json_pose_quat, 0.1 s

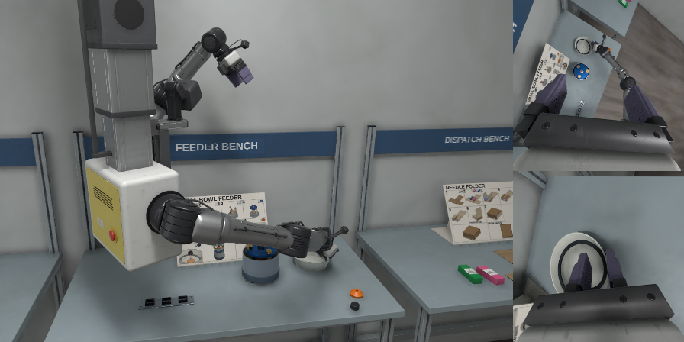R 773 -170 93, 66 27 -70, 3 -94 -34, 26. L 470 45 803, 50 -32 -80, -27 -94 20, 94. Base. Camera -470 -1156 922, 62 73 -29, 77 -64 2
{"right": {"position": [0.773, -0.170, 0.093], "rotation": [0.165, -0.921, 0.047, -0.350], "gripper": 0.026}, "left": {"position": [0.470, 0.045, 0.803], "rotation": [0.137, 0.944, -0.102, 0.281], "gripper": 0.094}, "base": [0.000, 0.000, 0.000]}

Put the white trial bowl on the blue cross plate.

{"right": {"position": [0.773, -0.169, 0.094], "rotation": [0.165, -0.921, 0.046, -0.350]}}
